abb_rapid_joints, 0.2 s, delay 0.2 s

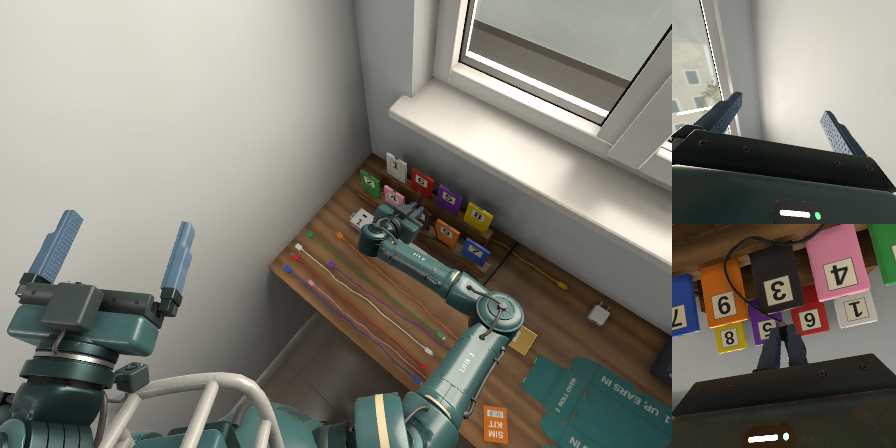R joints 61 50 -75 97 16 -91 98, 577 -380 194, 54 -62 -57, 76 65 1, 11. L joints 148 17 -63 98 -110 100 -122, 323 -1 802, 97 -20 -11, 22 95 21, 110. Torso joints 489. Base. Camera 120 -249 1142, 43 8 -90, -13 -98 -15
T_ROB_R: MoveAbsJ [61.2,49.5,-75.0,96.9,15.7,-90.8,97.6], vmax, fine, tool0;
T_ROB_R: g_MoveTo 11.3;
T_ROB_L: MoveAbsJ [147.6,16.9,-63.0,97.9,-109.8,99.7,-121.7], vmax, fine, tool0;
T_ROB_L: g_MoveTo 110.0;
Set_torso [489.2];
Set_base [0.0,0.0,0.0];

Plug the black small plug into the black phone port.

T_ROB_R: MoveAbsJ [61.2,48.9,-75.1,93.3,15.6,-87.6,96.7], vmax, fine, tool0;
T_ROB_R: g_MoveTo 0.0;
T_ROB_L: MoveAbsJ [147.6,16.9,-63.0,97.8,-109.8,99.7,-121.8], vmax, fine, tool0;
Set_base [0.2,0.0,0.0];
